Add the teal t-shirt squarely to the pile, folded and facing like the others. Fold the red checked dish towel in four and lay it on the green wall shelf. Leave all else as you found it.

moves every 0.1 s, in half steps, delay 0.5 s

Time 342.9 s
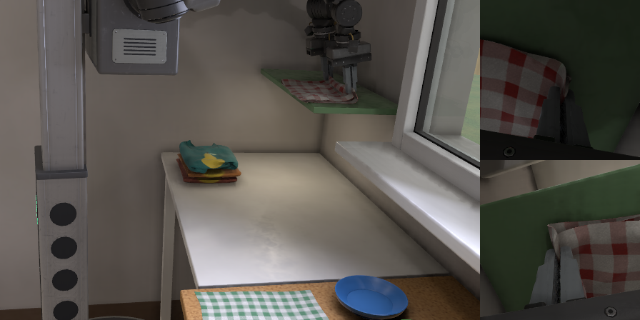C519 R583573633521598504405521479004e543485576 L574572676521598505595478521003e503488692

L510504503502500498500
hold
hold
hold
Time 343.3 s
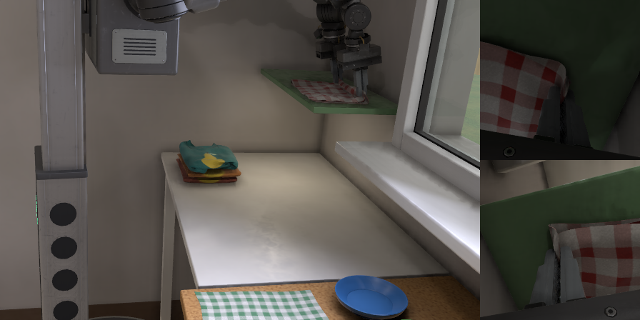C519 R592574634523597505405523479004e541491583 L583574677523597505595477521003e507494682

hold
L500502500
R502502500
hold
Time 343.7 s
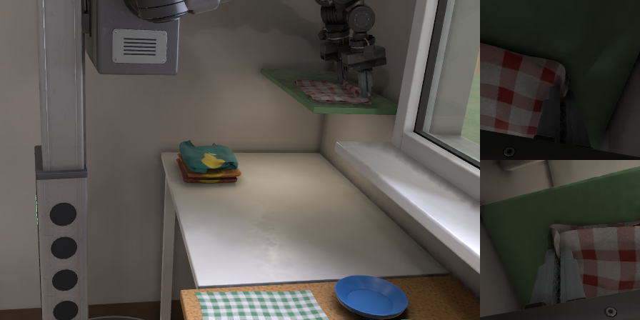C519 R594575635523597505405524479004e541492583 L585575678523597505595476521003e507495681

hold
R502502500
hold
hold
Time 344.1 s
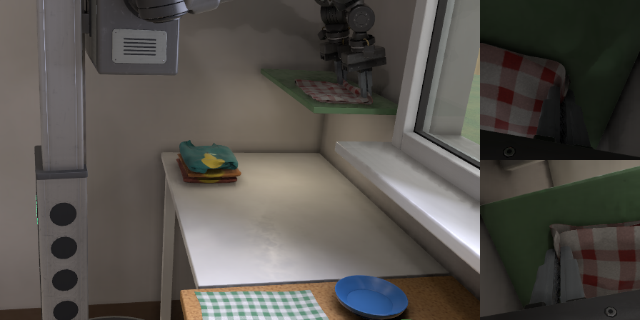C519 R594575635523597505405524479004e541492583 L584575678523597506595476521003e507495681

hold
R504500501500500500526 L504502501500500500527
R508498501500500498538 L508500503500500500539
R514498502501500496500 L512500504501500496500
R516496504503500492526 L516496502501500492530
R516494504503500492500 L518492504501500492500
R516490504501502492500 L516490504501500492500
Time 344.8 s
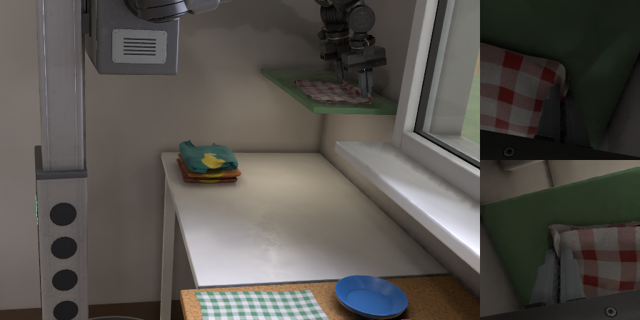C519 R594575635523597505405524479004e541492584 L584575678523597506595476521003e507495681

R516486502501500492500 L516488502501500492500
R512484504501500492500 L514482502501500492500
R510474501503500492500 L510474501503500492500e493476507
R506466501 L504466501503500494500
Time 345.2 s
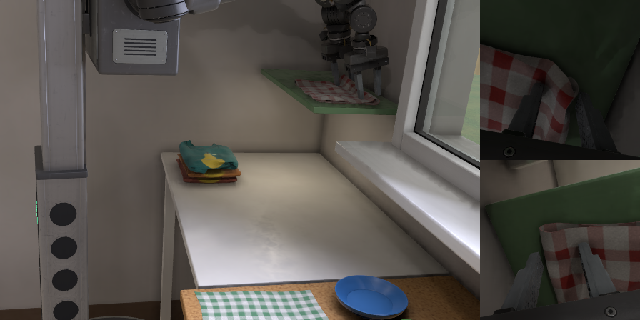C519 R596575635526596506406526479045e541492584 L587575678526596506594474521044e507495681

R498450498501500496500 L496452499
R486444498 L488442496
R476442495500500502500 L478442497
R471450494499500504500 L470450496500500502500
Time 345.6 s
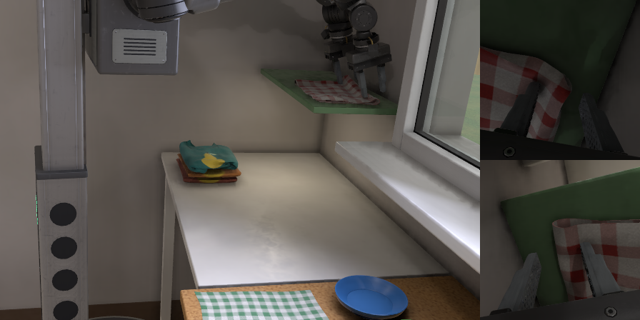C519 R600572636531595506407532480045e541491583 L590572679531595506593468521045e507493682

R479468493 L478468495
R490488499
hold
hold
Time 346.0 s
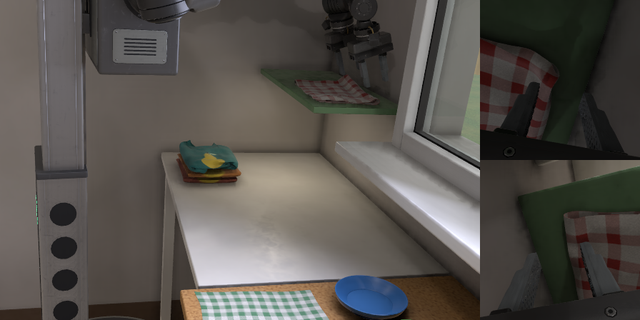C519 R599564636534594507408534480045e540486582 L590563679533594507592466520045e505488682

L500502500500500502500
hold
hold
hold
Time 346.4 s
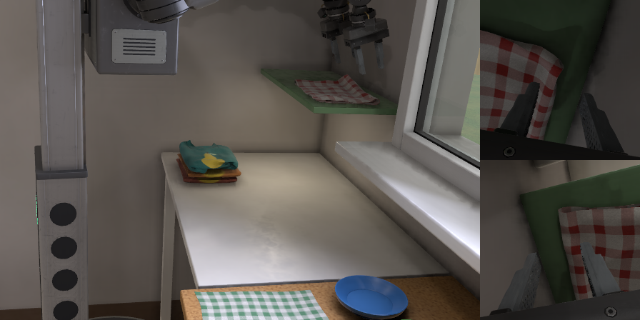C519 R595557635532594507408533480045e539480579 L585556678533594507592467520045e503482685

hold
L503516505500500500469
L505532507500500502500
L505548509
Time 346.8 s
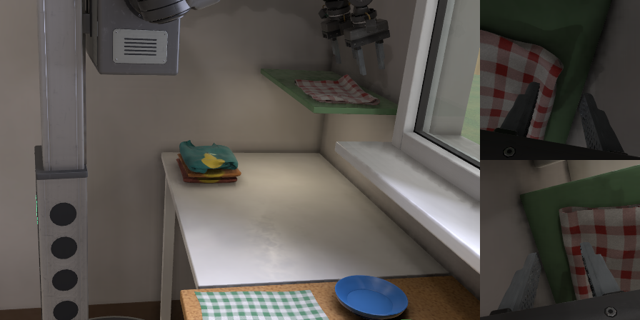C519 R595557635532595507408533480045e539480579 L586557678532595507592468520045e503482685

L507552509498500502500
L505558509
L503554505500500502500
L504546503500500502500
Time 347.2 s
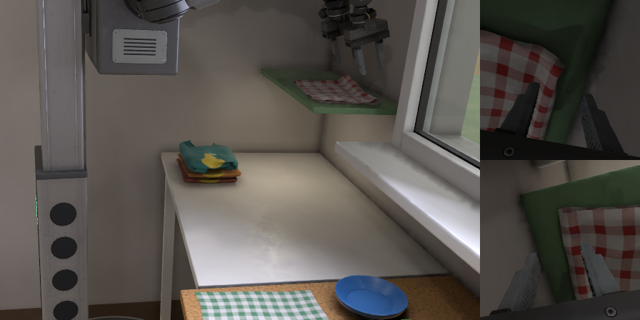C519 R595557635532594507408533480045e539480579 L586559679531595507592468520045e504484685

L502536500500500502500
L500524500500500502500
L500514498
hold
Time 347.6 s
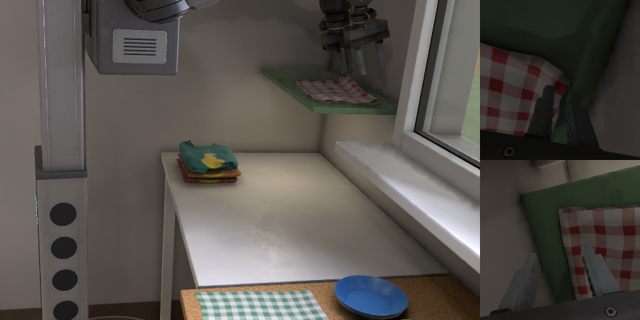C519 R595557635532594507408533480045e539480579 L587569680530595506593469521014e506492685

hold
hold
R485494494500500502535 L498492500
R469490488499500504500 L498478500
